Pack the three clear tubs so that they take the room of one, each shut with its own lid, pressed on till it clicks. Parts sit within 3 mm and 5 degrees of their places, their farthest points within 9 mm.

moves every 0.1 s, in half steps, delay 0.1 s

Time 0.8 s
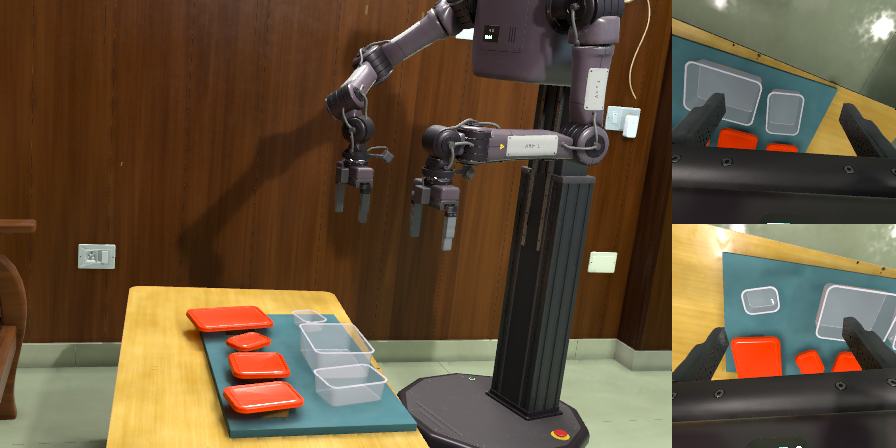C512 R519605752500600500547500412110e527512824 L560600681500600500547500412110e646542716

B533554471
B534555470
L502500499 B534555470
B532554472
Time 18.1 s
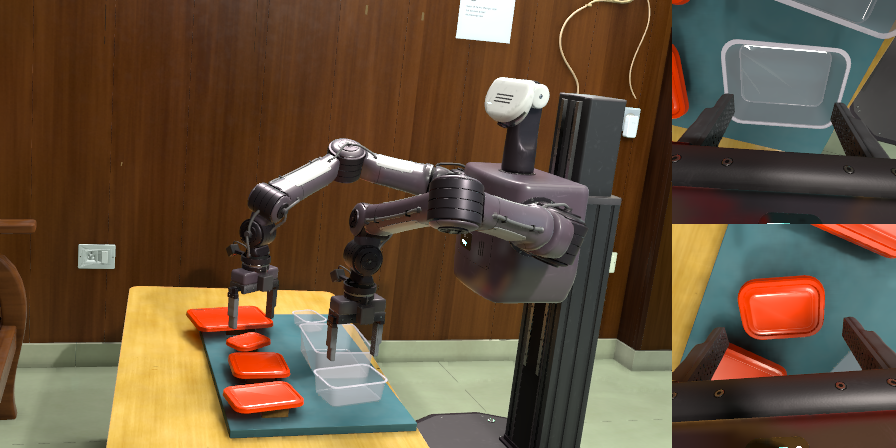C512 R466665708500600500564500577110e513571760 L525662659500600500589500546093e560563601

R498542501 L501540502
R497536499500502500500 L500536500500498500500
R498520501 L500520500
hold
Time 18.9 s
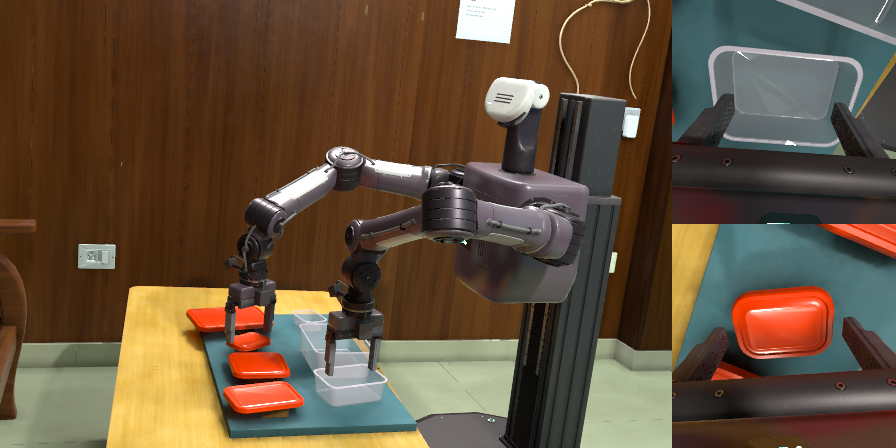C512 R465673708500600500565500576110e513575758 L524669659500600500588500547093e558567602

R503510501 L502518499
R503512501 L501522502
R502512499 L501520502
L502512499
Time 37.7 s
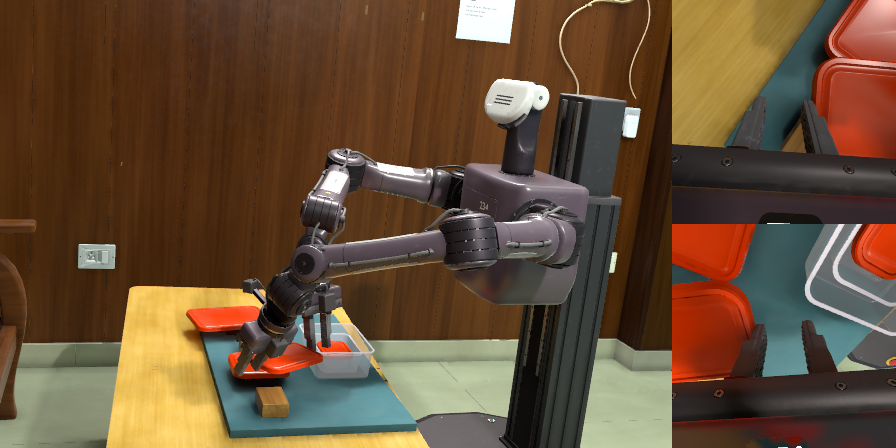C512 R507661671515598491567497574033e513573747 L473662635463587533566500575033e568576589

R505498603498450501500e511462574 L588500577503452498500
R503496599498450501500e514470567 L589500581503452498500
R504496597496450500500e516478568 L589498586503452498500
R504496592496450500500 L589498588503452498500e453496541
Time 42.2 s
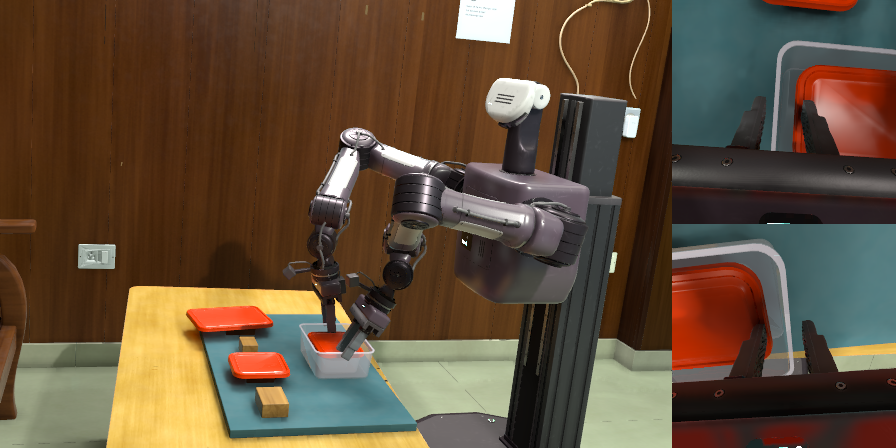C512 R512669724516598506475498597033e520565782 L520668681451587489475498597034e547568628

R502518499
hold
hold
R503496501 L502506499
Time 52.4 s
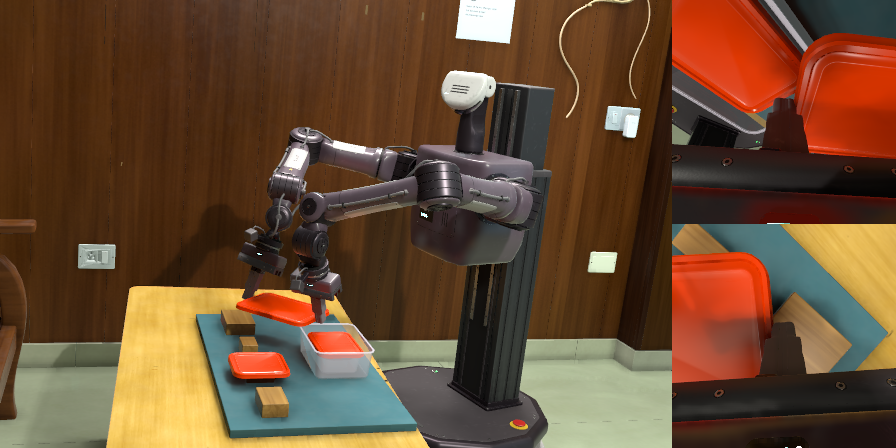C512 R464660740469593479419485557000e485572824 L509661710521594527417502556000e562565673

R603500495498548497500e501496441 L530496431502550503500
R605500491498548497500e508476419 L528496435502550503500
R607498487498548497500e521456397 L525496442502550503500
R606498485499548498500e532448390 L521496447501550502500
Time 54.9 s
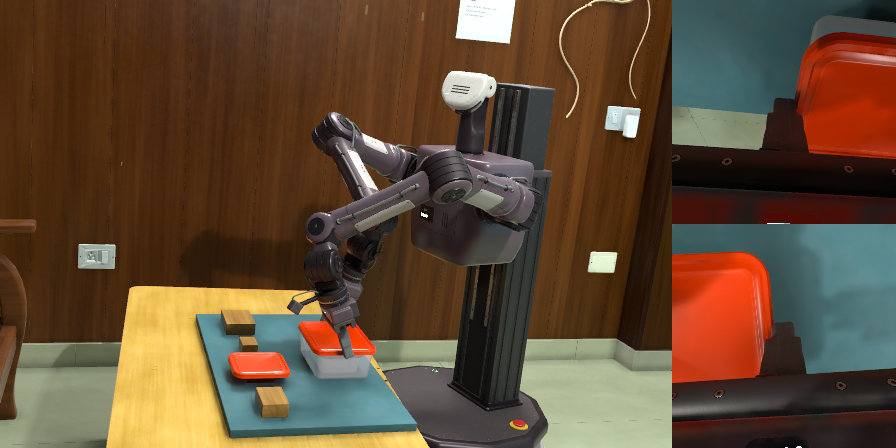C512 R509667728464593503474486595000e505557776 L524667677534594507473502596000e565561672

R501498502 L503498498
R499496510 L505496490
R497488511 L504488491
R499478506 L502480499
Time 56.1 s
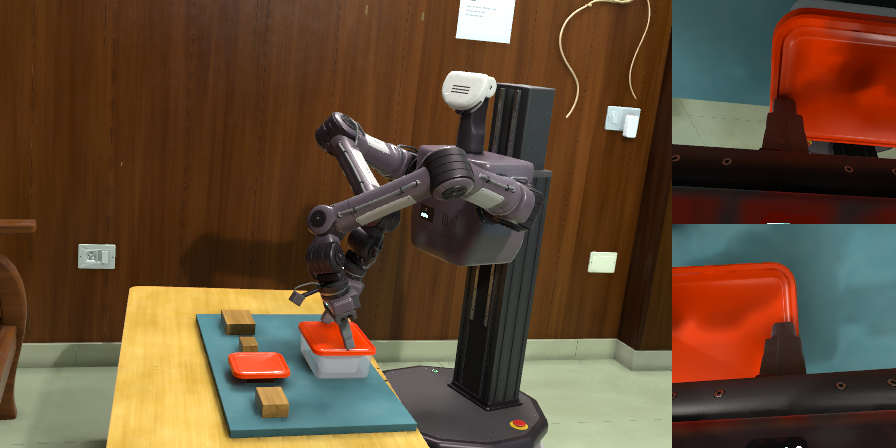C512 R509664721465593503473487595000e507556774 L524664683534594508473501596000e566559672

R500514500 L499516503
R500518500 L499518503
L502518503
hold
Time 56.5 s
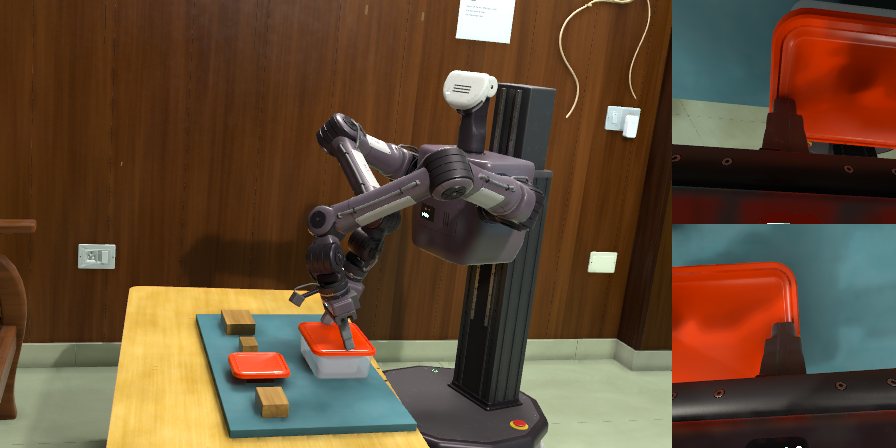C512 R509664721464593503473487596000e507557773 L524665683534594507473502596000e565560672

hold
R502508499 L502510503
R502498499 L502500503
R501480502 L501482502
R499460506497500499540 L503462498503500501540
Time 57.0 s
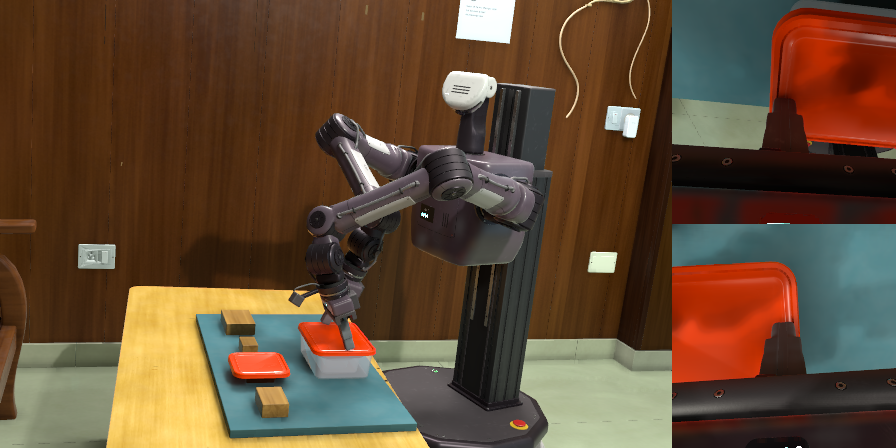C512 R509664721465593503473487595000e507557773 L524664683534594508473502596000e565560672

R496446519498500501540 L507446484501500502540
R495444534500500500540e501448535 L511442472500500500540
R490444544500500500540e506436543 L513444461500500500540
R486448549500500500540e499448550 L515448455500498500540
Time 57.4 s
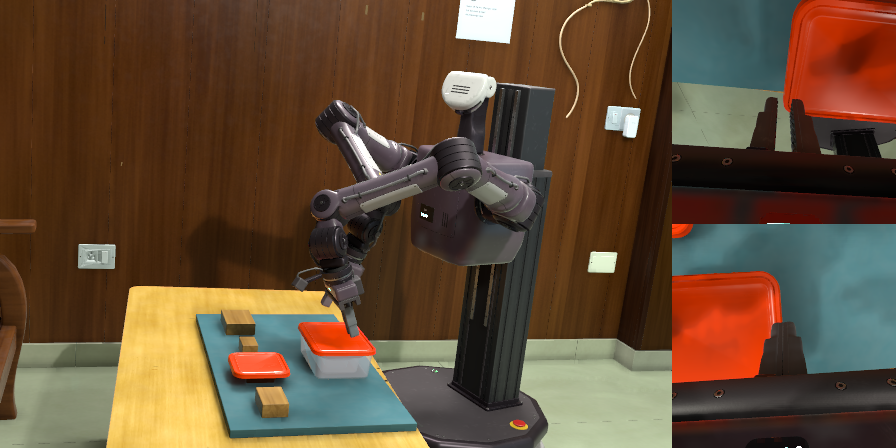C512 R507653726464593502473487596006e507549779 L525653678534594509473501596019e569554672

R491462539500500500540 L511460465499500498540
R494476525500500500540 L508476479499500498540
R496488512500500500540 L504490491500500500540
R500496504500500500540 L501496497500500500540
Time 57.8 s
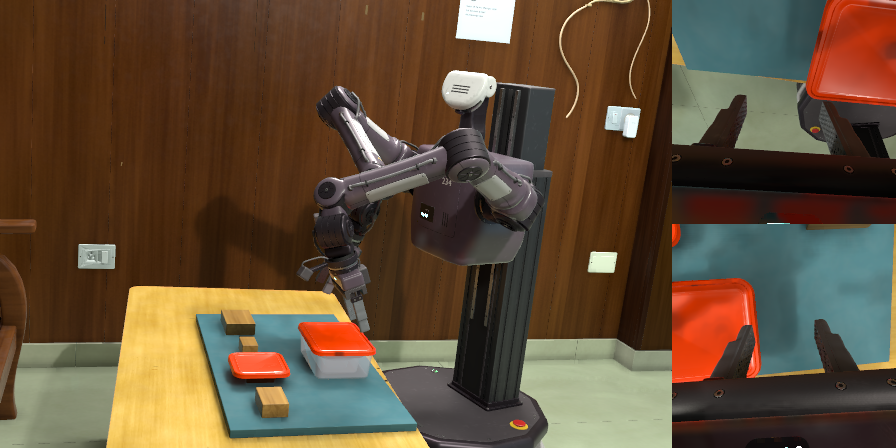C512 R505645733464593502473488595064e506540788 L527646671534594509473501596077e573549671

R501500502500500500539
hold
hold
hold
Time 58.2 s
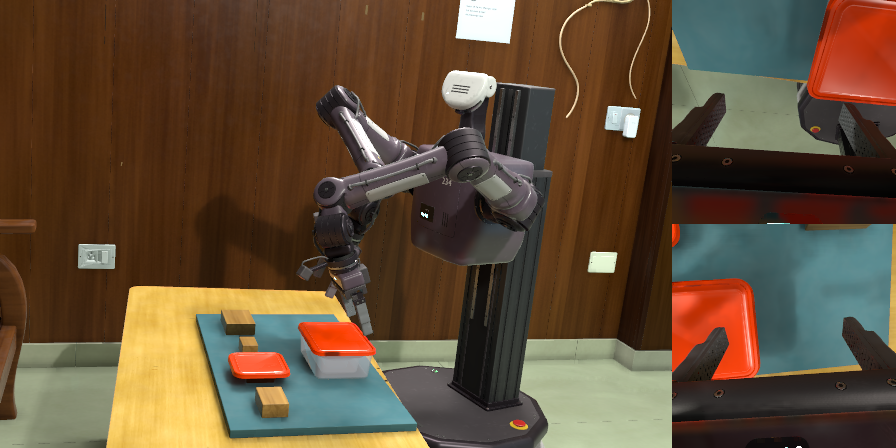C512 R505645733464593502473488595110e506540789 L527646671534594509473501596110e573549671

R498500501 L502498503
L500500504
hold
hold
hold
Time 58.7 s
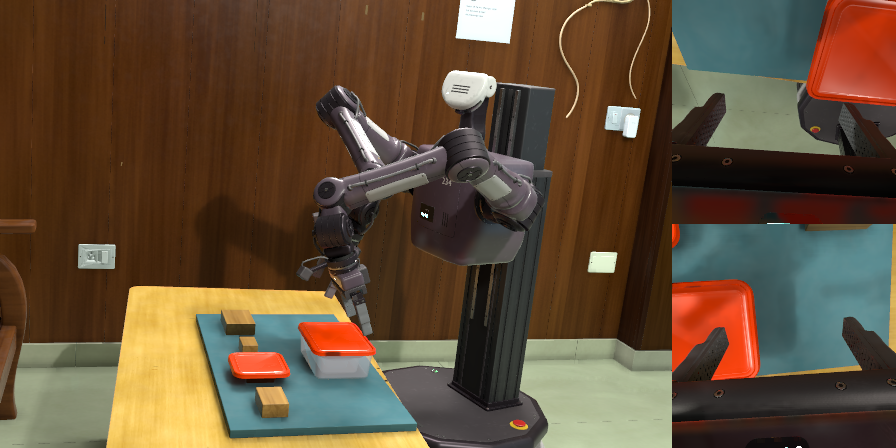C512 R505645733464593502473488595110e506540789 L527646671534594509473501596110e572549671

hold
hold
hold
hold
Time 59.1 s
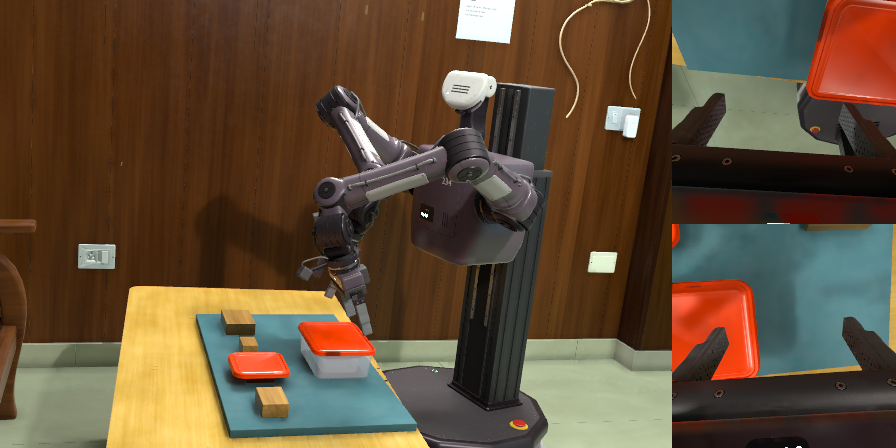C512 R505645733464593502473488595110e506540789 L527646671534594509473501596110e572549671

hold
hold
hold
hold
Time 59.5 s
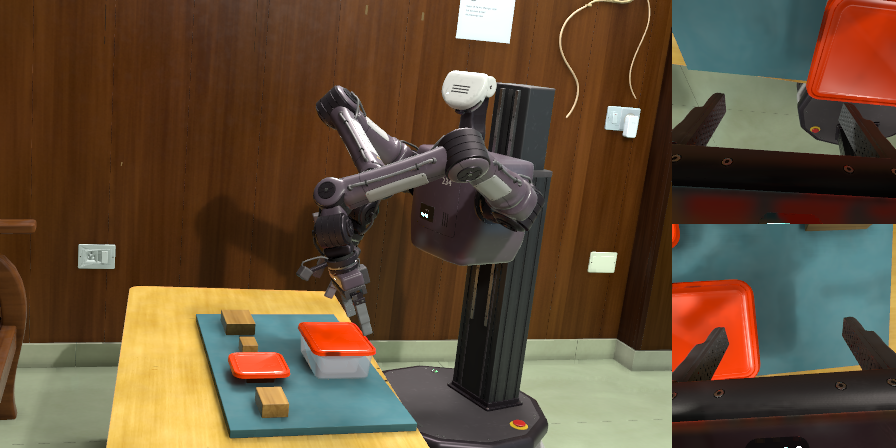C512 R505645733464593502473488595110e506540789 L527646671534594509473501596110e572549671

done
